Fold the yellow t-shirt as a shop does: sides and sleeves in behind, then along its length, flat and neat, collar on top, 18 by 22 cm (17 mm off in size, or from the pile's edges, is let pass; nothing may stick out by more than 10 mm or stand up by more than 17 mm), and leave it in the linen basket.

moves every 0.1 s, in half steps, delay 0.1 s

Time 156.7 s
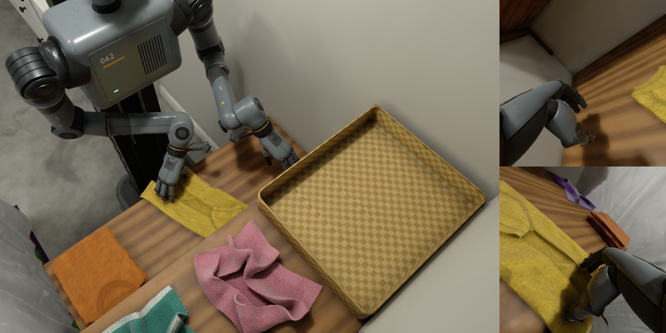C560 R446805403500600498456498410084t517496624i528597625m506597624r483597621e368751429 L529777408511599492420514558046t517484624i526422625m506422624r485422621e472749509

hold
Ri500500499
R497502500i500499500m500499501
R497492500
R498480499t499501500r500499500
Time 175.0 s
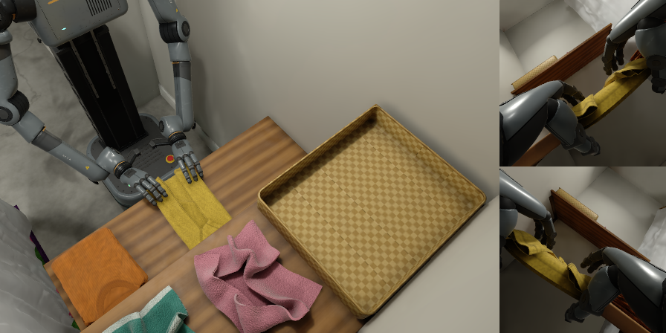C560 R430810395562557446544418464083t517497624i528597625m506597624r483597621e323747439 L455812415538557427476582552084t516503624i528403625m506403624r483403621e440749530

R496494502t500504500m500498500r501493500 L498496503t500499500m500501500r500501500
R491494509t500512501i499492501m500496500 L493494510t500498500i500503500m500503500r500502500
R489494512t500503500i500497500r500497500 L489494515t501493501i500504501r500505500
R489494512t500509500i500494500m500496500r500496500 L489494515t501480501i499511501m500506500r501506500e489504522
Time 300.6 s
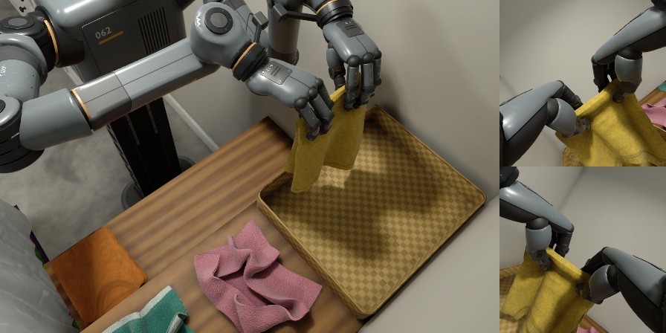C560 R533638351548584476566447446003t518541622i525561625m506560624r487554621e413626334 L548638364516584448459553574003t516465624i524446625m506446626r487451622e521695436

hold
hold
hold
hold
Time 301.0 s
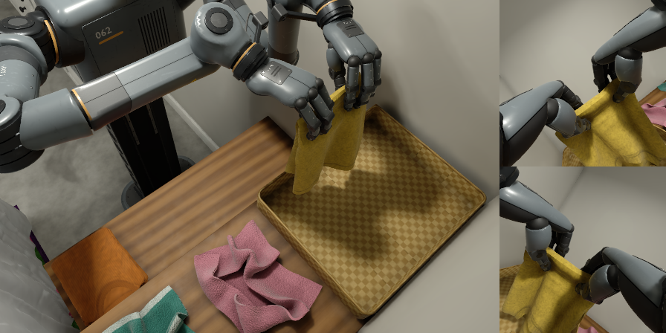C560 R533638351548584476566447446003t518541622i525561625m506560624r487554621e413626334 L548638364516584448459553574003t516465624i524446625m506446626r487451622e521695436

hold
hold
hold
B493500500
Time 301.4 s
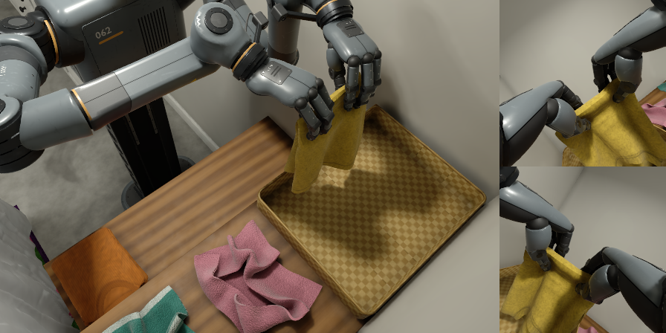C560 R533638351548584476566447446003t518541622i525561625m506560624r487554621e413626334 L548638364516584448459553574003t516465624i524446625m506446626r487451622e521695436

B479500500
B464500500
B453500500
B447500500
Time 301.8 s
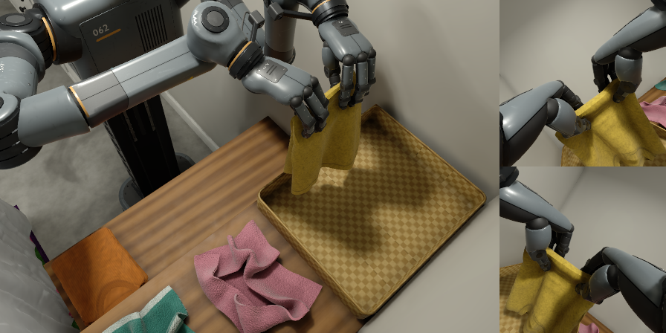C560 R528639357547585477566448446003t518541622i525561625m506560624r487554621e404625344 L543639370515585449458552574003t516465624i524446625m506446626r487451622e512695446

B448500500
B456500500
B470500500
R519514477502500501500 B487500500
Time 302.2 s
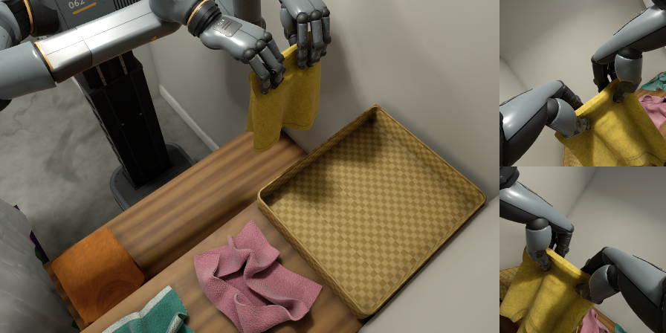C560 R510636379549584475565446447003t518541622i525561625m506560624r487554621e392626359 L525636392516583447459555573003t516465624i524446625m506446626r487451622e500695461

hold
hold
hold
hold
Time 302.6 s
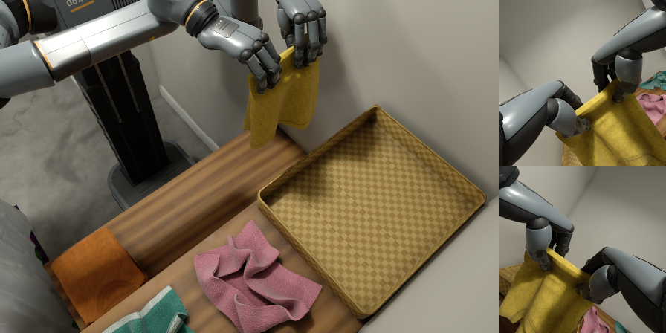C560 R513639375547585476566448446003t518541622i525561625m506560624r487554621e392626359 L528639387515584448458553574003t516465624i524446625m506446626r487451622e500695461

hold
hold
hold
hold
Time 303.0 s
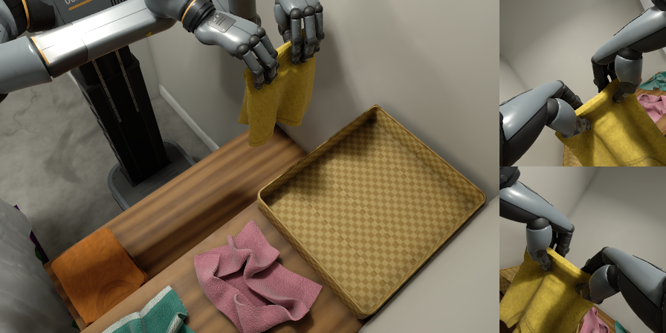C560 R510637378548584475566447446003t518541622i525561625m506560624r487554621e392626359 L525637391516584448459554574003t516465624i524446625m506446626r487451622e499695461

hold
hold
hold
R495510506502500501500 L495510506502500501500
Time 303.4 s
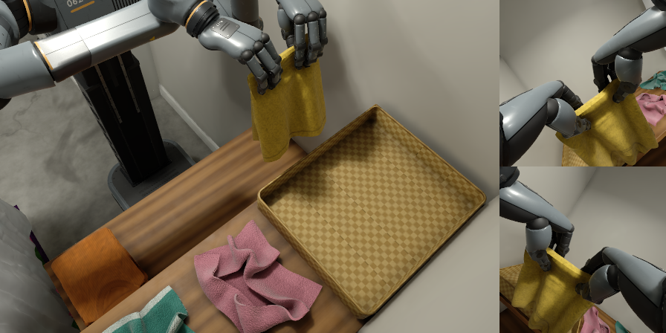C560 R512638376548584476566447446003t518541622i525561625m506560624r487554621e392626359 L527638389515584448459553574003t516465624i524446625m506446626r487451622e500695461

R499528502504500505500 L499528502505500504500
R502540497505500506500 L504540495508500503500
R504544495505500506500 L505544494508500503500
R501546498505500506500 L502544497508500506500
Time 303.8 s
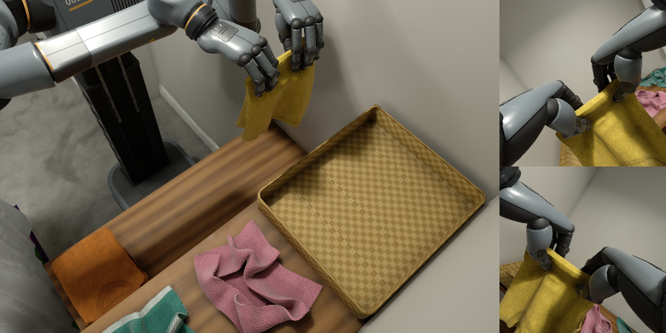C560 R511644377545587478567451445003t518541622i525561625m506560624r487554621e393629359 L527644389514586451458550576003t516465624i524446625m506446626r487451622e498698464

R499542502505500506500 L499540502508500506500
R498536503505500506500e501506498 L498538503508500503500
R499532502505500506500 L499532502506500502500
R500520500 L500518500
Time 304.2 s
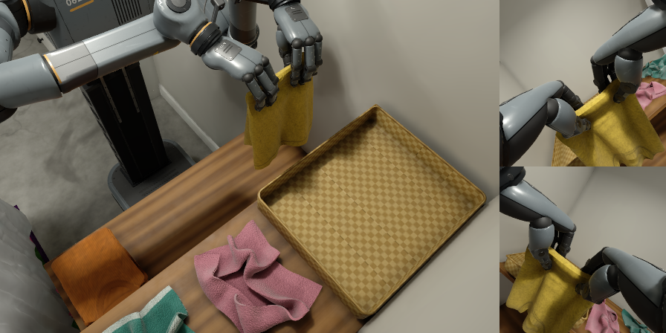C560 R511653377541589482570457443003t518541622i525561625m506560624r487554621e393631358 L527653389511589456456544578003t516465624i524446625m506446626r487451622e496702466

L501506498
hold
hold
hold
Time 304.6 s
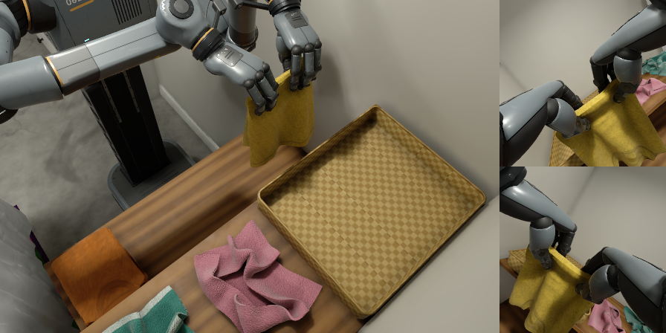C560 R512655377540590483570458442003t518541622i525561625m506560624r487554621e393631358 L527655389511590457456543579003t516465624i524446625m506446626r487451622e496702467

hold
R497498500 L499498502
R497498500 L499498502
hold
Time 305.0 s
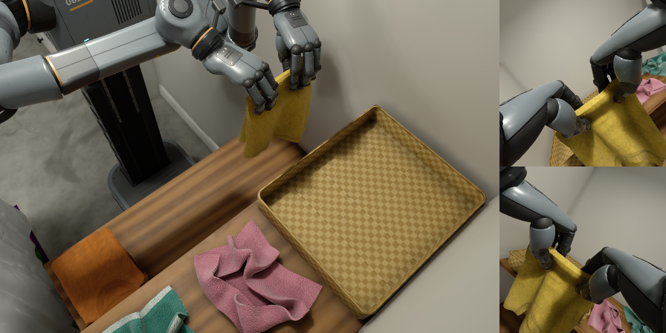C560 R511655377540590483570458443003t518541622i525561625m506560624r487554621e393631358 L527655389511590457456543579003t516465624i524446625m506446626r487451622e496702466

hold
hold
L499500502
hold
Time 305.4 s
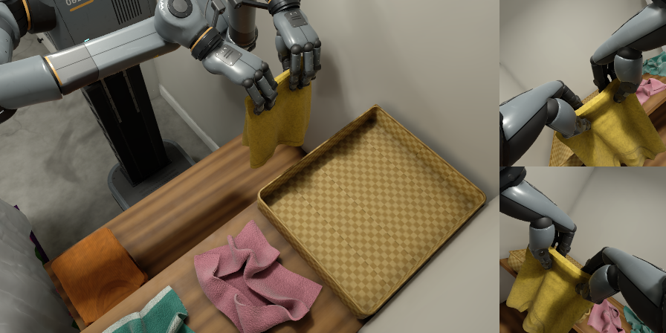C560 R511655377540590483570458442003t518541622i525561625m506560624r487554621e393631358 L527655389511590457456543579003t516465624i524446625m506446626r487451622e496702467

hold
hold
hold
hold
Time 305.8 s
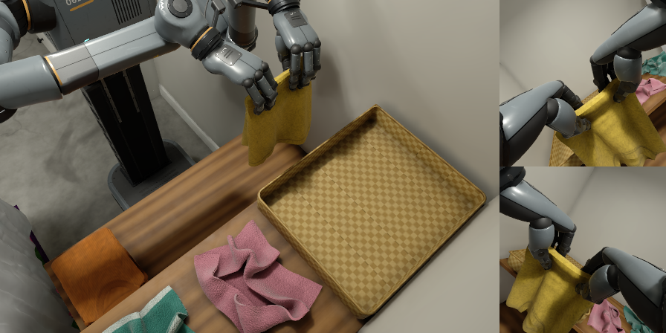C560 R511655377540590483570458442003t518541622i525561625m506560624r487554621e393631358 L527655389511590457456543579003t516465624i524446625m506446626r487451622e496702467

hold
hold
hold
hold
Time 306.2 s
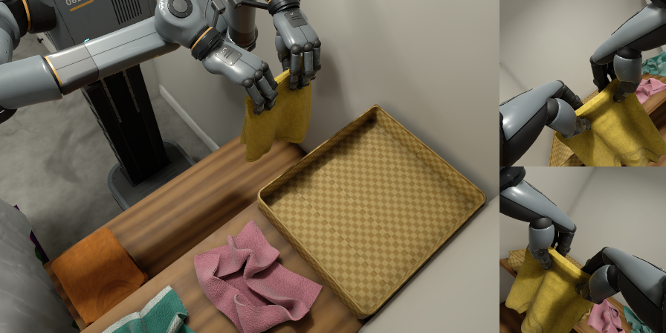C560 R511655377540590483570458442003t518541622i525561625m506560624r487554621e393631358 L527655389511590457456543579003t516465624i524446625m506446626r487451622e496702467

hold
hold
hold
hold
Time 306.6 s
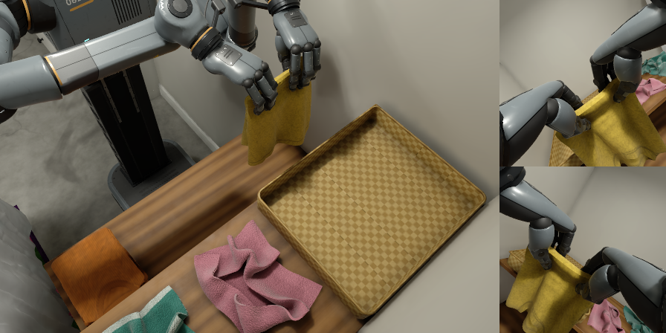C560 R511655377540590483570458442003t518541622i525561625m506560624r487554621e393631358 L527655389511590457456543579003t516465624i524446625m506446626r487451622e496702467

hold
hold
hold
hold
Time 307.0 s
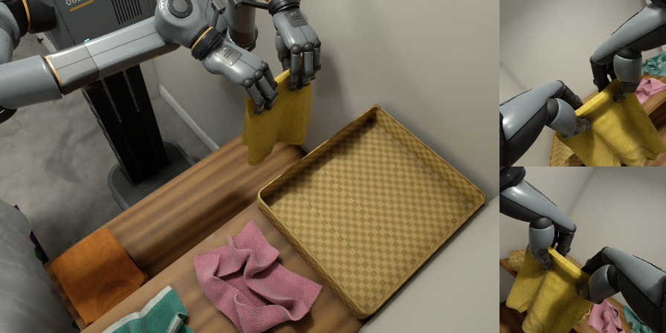C560 R511655377540590483570458442003t518541622i525561625m506560624r487554621e393631358 L527655389511590457456543579003t516465624i524446625m506446626r487451622e496702467

hold
hold
hold
hold
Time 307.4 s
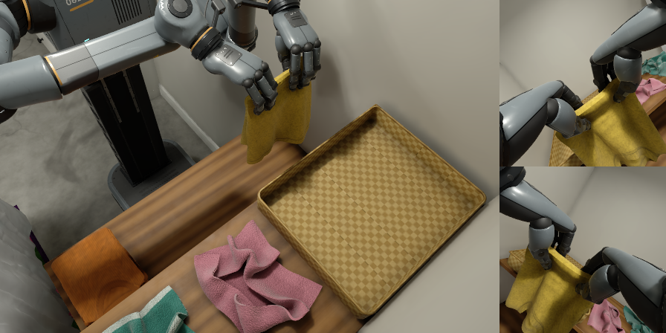C560 R511655377540590483570458442003t518541622i525561625m506560624r487554621e393631358 L527655389511590457456543579003t516465624i524446625m506446626r487451622e496702467

B507500500
B520500500
B534500500
B544500501
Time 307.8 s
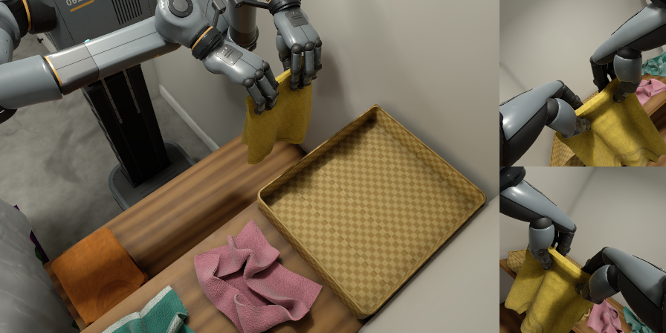C560 R513654375540590482570457443003t518541622i525561625m506560624r487554621e398631352 L528653387511589456456544578003t516465624i524446625m506446626r487451622e500702461

R513508485 B550500501
B550500501
B544500500
B533500500
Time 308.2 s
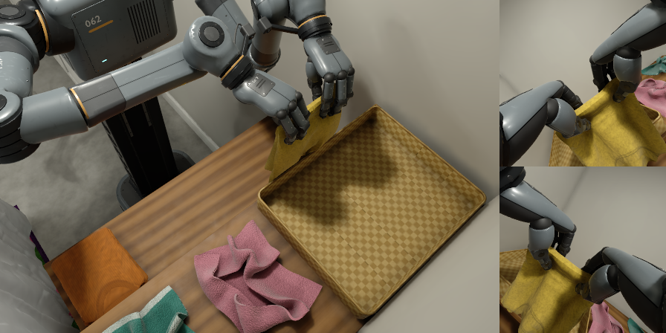C560 R529656356539590483570458442003t518541622i525561625m506560624r487554621e412631336 L545656368510590457456542579003t516465624i524446625m506446626r487451622e514702445

B519500500
hold
hold
hold
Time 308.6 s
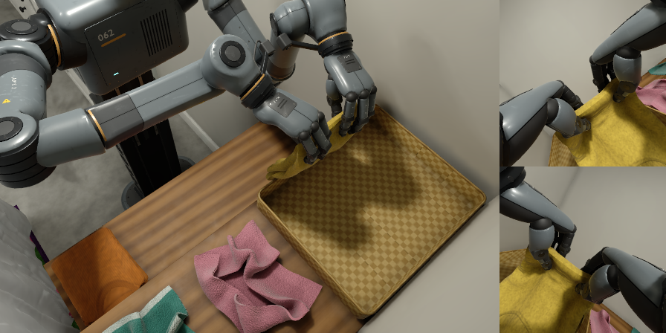C560 R533655351540590483570458442003t518541622i525561625m506560624r487554621e415631333 L549655363510590457456543579003t516465624i524446625m506446626r487451622e517702441

hold
hold
hold
hold
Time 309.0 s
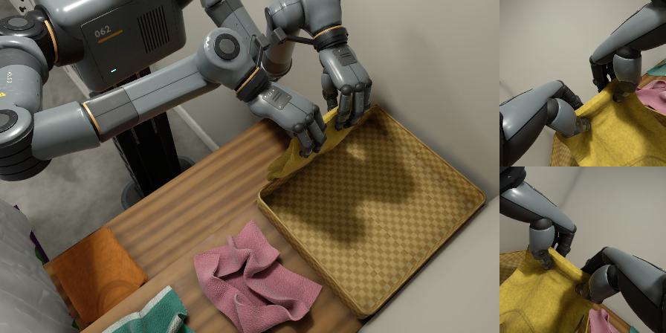C560 R533655352540590483570458443003t518541622i525561625m506560624r487554621e415631333 L548655364511590457456543579003t516465624i524446625m506446626r487451622e517702441

hold
hold
hold
hold
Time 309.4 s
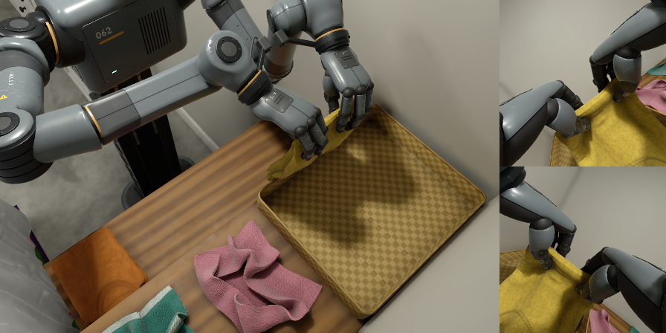C560 R533655352540590483570458443003t518541622i525561625m506560624r487554621e415631333 L548655364511590457456543579003t516465624i524446625m506446626r487451622e517702441

hold
hold
hold
hold
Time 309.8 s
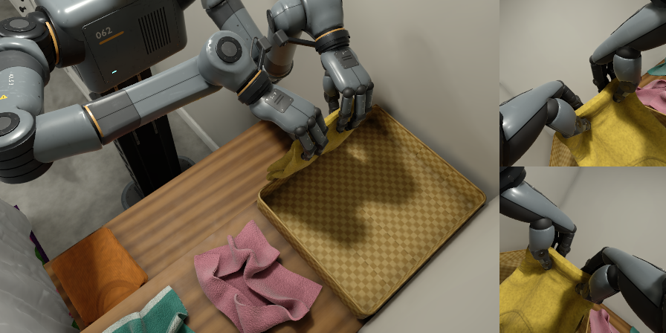C560 R533655352540590483570458443003t518541622i525561625m506560624r487554621e415631333 L548655364511590457456543579003t516465624i524446625m506446626r487451622e517702441

R501502498502500501500 L501502498502500501500
R505508494 L505508494
R508512489502500504500 L510512490503500502500
R509514487502500504500 L511514488505500504500
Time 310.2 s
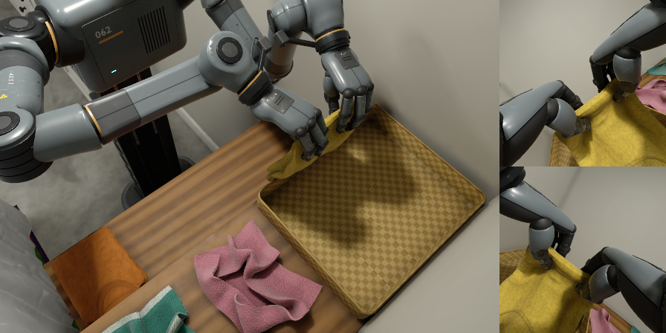C560 R533656351539591483571459442003t518541622i525561625m506560624r487554621e415632333 L549656364510590458455542579003t516465624i524446625m506446626r487451622e517702441

R511514488502500504500 L510512490506500502500
R510514490505500504500 L510514490504500501500
R508516489505500504500 L511516488503500502500
R509518487502500504500 L509518487503500502500
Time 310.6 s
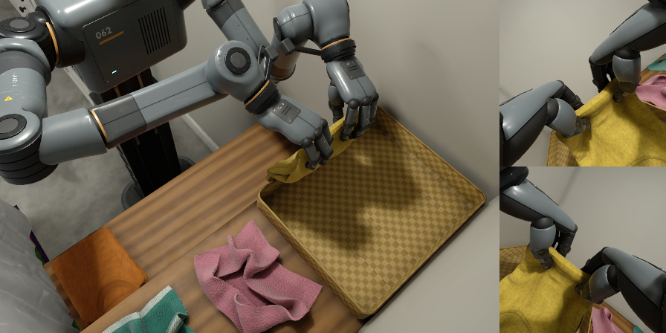C560 R536659349536592486572463441003t518541622i525561625m506560624r487554621e417633333 L551659361508592461455538581003t516465624i524446625m506446626r487451622e517701441

R512522484502500504500 L511520485503500502500
R513522482503500502500 L514522483505500504500
R514524483503500502500 L514524483505500504500
R514524483504500505500 L514522483503500502500
